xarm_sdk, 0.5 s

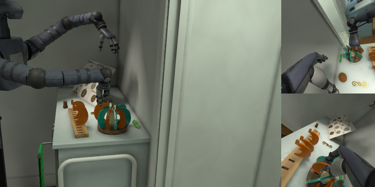R 606 -40 1106, -1 6 -100, -35 93 6, 1, tips 16 38 124, 24 54 126, 7 55 125, -10 43 56, -22 42 51. L 580 221 1361, 1 0 -100, -87 50 -1, 96, tips 15 12 123, 21 -106 124, 4 -106 125, -13 -107 122, -28 -104 102. Base. Camera 961 -1422 1592, -9 95 -28, 99 11 5
right.set_servo_cartesian([605.9, -40.2, 1105.5, 176.6, 0.9, -159.3])
right.set_gripper_position(13)
right.move_thumb(15.9, 37.8, 124.3)
right.move_index(24.3, 53.8, 125.7)
right.move_middle(7.0, 54.8, 125.1)
right.move_ring(-10.4, 42.6, 55.7)
right.move_little(-21.9, 41.6, 51.1)
left.set_servo_cartesian([579.6, 220.5, 1361.4, -179.7, 0.1, -120.0])
left.set_gripper_position(850)
left.move_thumb(15.1, 12.0, 123.1)
left.move_index(21.1, -105.7, 124.2)
left.move_middle(4.0, -106.2, 125.3)
left.move_ring(-12.5, -106.9, 121.5)
left.move_little(-28.1, -104.4, 102.2)
base.move(0.0, 0.0, 0.0)

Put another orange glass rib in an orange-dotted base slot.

right.set_servo_cartesian([605.7, -40.9, 1085.6, 176.8, 1.3, -159.4])
right.set_gripper_position(0)
right.move_thumb(18.4, 49.9, 120.3)
right.move_index(22.4, 46.6, 123.0)
right.move_middle(6.3, 49.3, 122.4)
right.move_ring(-10.6, 42.8, 55.4)
right.move_little(-21.5, 41.5, 51.0)
left.set_servo_cartesian([579.4, 220.5, 1361.5, -179.7, 0.2, -120.0])
left.move_thumb(15.0, 12.0, 123.1)
left.move_ring(-12.6, -106.9, 121.5)
